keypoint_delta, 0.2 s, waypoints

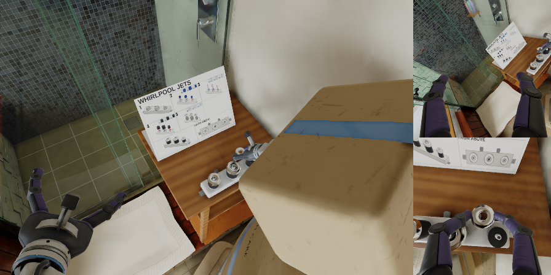R 170 931 571, -33 81 49, 83 0 56, 39, tips 0 -27 145, 0 29 146. L -217 453 198, -11 49 87, 90 42 -12, 126, tips 0 75 146, 0 -74 147. Base. Camera 1036, 2 82 57, 100 -3 0

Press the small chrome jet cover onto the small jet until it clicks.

R535493482523500520504499496t500531487i500456478 L501500499499500501499499501 B500500500
